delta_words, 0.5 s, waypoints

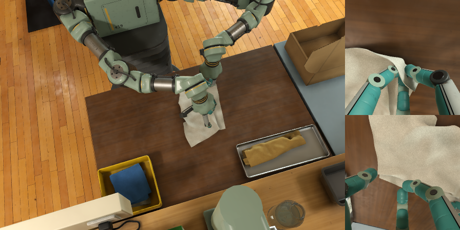R 65 1074 495, 23 97 1, -4 0 100, 30, tips 0 -53 146, 8 4 147, -7 4 147. L 78 1116 662, -6 100 -6, 63 8 78, 0, tips 0 13 147, 5 -2 149, -5 -1 148. Base. Camera 1953, -7 91 42, 100 7 0

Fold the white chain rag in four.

R left 8 down 50 away 1 ccw 4 tipleft 2 close 1t500500500i500500500m501500500 L right 0 open 34t500476486i467518471m533517473 B500500500
